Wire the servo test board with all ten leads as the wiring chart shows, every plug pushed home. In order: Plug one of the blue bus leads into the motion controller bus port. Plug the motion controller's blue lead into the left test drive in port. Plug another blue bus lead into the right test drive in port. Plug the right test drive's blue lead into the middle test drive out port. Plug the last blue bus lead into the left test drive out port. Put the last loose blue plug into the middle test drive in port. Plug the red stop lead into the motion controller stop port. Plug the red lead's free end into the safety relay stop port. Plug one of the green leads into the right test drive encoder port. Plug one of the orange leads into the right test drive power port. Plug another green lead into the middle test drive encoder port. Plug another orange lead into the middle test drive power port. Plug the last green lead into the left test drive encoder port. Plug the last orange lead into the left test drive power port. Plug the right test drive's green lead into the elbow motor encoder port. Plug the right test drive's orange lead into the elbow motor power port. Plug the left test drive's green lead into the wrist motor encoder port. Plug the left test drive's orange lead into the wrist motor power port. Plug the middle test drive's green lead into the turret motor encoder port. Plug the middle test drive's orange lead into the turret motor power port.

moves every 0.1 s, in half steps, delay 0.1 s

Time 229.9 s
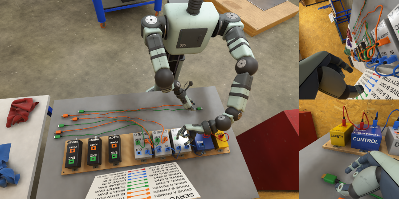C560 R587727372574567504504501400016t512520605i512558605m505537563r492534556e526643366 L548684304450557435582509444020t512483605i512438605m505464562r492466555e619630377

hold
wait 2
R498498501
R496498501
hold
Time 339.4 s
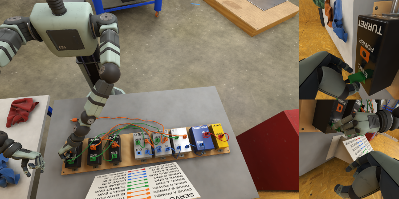C560 R388685268522548415593517534020t512516604i512562605m505536562r492534555e350620353 L409713285509575434599498512014t510477603i512437606m505463555r491465549e465636366

Lt502503501m500500505r500500504
L502494506i500501500m500500505
L500478522
L497462537503498501500
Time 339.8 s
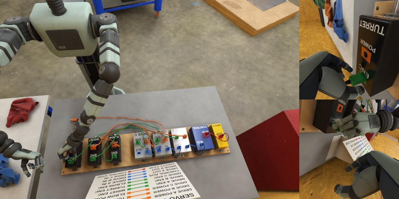C560 R388686268522548415593517534020t512516604i512562605m505536562r492534555e350620353 L409712285509575434599498511022t512485604i513437605m505464561r491466555e465635366

L495456553511490506500
L492458563520478512500
L492472563531466518500e526478507
L494488558538458522500t500498500i500502500
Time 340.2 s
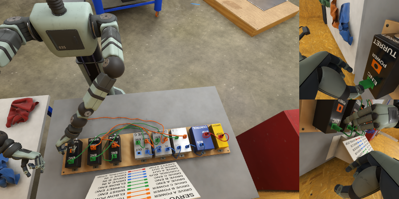C560 R388686268522548415593517534020t512516604i512562605m505536562r492534555e350620353 L408704295511580441598501519021t513484604i513437605m505464562r491466555e471625367

L497498555542456525500t500499500i500501500
L497498553542454525500t501489498i501510498m500500499
L497500555542454525500t500499500i500501500m500500501
L497504559540456527500t500494499i500506499m499500500
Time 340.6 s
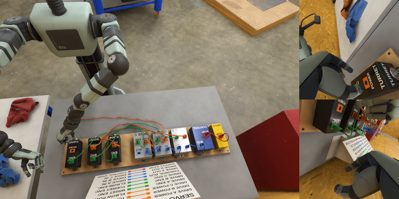C560 R388686268522548415593517534020t512516604i512562605m505536562r492534555e350620353 L407703308510595470586507550017t513481604i513440605m505464562r491466555e476624369

L498508561538454532500t501482495i502517495m500500498r500500498
L498512563534454534500t500502501i500499501m500499500r500500501
L501516564529456536500m500500501e547548521
L500522566526454539500e552556525
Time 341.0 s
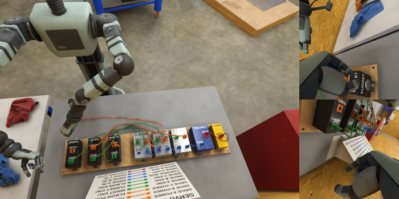C560 R388686268522548415593517534020t512516604i512562605m505536562r492534555e350620353 L406705321493600498563506578000t513469602i514452603m505463561r491466554e482627371

L501528568523454543500e553560531
L501530568519454544500e554568539
L501534570517456545500
L499536569515456544500
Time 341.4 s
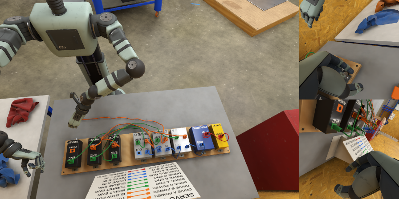C560 R388686268522548415593517534020t512516604i512562605m505536562r492534555e350620353 L405710335462592507531506595015t513480605i513441606m505464563r491466556e494640377

L498544563512456543500
L500548551507458540500
L502554533504466533500
L503552514499476524500
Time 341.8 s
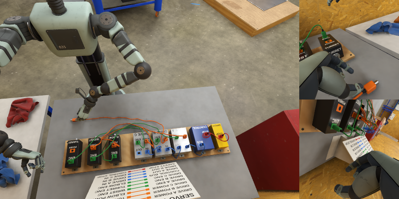C560 R388685268522548415593517534020t512516604i512562605m505536562r492534555e350620353 L404719348434575498498501600016t513481605i513441606m505464563r491466556e501658389

L501534504497486514500
hold
hold
L499498503
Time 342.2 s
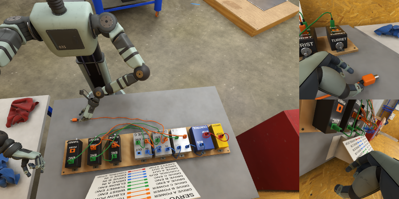C560 R388686268522548415593517534020t512516604i512562605m505536562r492534555e350620353 L404726349426567490486500599016t513481605i513441606m505464563r491466556e499667393

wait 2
L499498503
R498498505
hold
L498498501
hold
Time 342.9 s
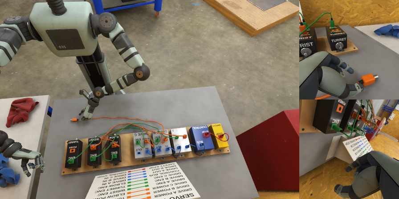C560 R388686269522548415593517534020t512516604i512562605m505536562r492534555e350620353 L404726349426567490486500599016t513481605i513441606m505464563r491466556e499667393

hold
L478508498500504500500
L457520493500506500500
R499498503 L457528493500506500500e462524485
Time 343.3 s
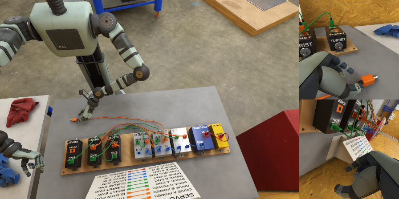C560 R388685269522548415593517534020t512516604i512562605m505536562r492534555e350620353 L402727349426567491487500599016t513481605i513441606m505464563r491466556e498667392

L473528497e473522496
L488518502
hold
hold
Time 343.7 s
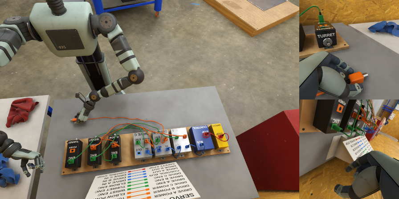C560 R388685268522548415593517534020t512516604i512562605m505536562r492534555e350620353 L395732348426567493490500600016t513481605i513441606m505464563r491466556e492671391

hold
hold
hold
L502500499
hold
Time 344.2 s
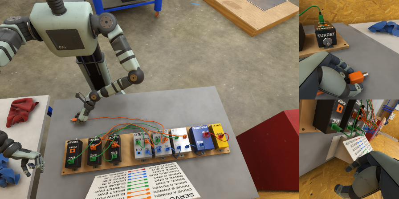C560 R388686268522548415593517534020t512516604i512562605m505536562r492534555e350620353 L396732348426567493490500599016t513481605i513441606m505464563r491466556e492671391

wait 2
Lt500495500i500505500
Lt500493500i500506500
Li500507500
Lt500494500i500507500
